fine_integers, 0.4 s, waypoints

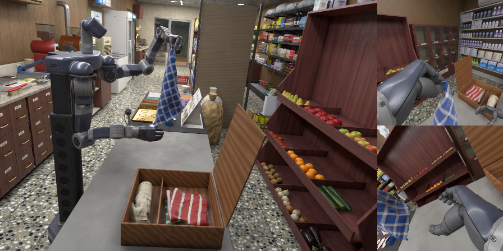R 446 -184 236, 23 94 -26, 97 -24 0, 70, tips 15 4 124, 21 89 125, 4 89 125, -13 90 121, -28 91 108. L 517 105 647, 2 -71 -70, -85 35 -38, 0, tips 15 -42 124, 24 -51 126, 3 -48 126, -12 -47 122, -28 -49 109. Base. Camera 590 -1517 745, 3 94 -33, 100 0 8
44565,-18420,23580,-15959,-12553,-12222,7006,1522,408,12425,2086,8902,12527,410,8925,12544,-1254,8966,12133,-2759,9140,10838,51720,10512,64673,12919,-22682,9613,0,1490,-4248,12442,2414,-5093,12587,291,-4806,12610,-1237,-4731,12187,-2771,-4883,10948,0,0,0

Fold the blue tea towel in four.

44559,-18414,23587,-15965,-12582,-12200,7021,1523,425,12455,2074,8967,12572,422,8842,12516,-1248,8954,12110,-2744,9121,10839,51483,10651,64731,11538,-24200,9120,0,1690,-6278,11573,2005,-3757,12007,435,-4107,12247,-1237,-4725,12188,-2772,-4878,10948,-1,-15,1
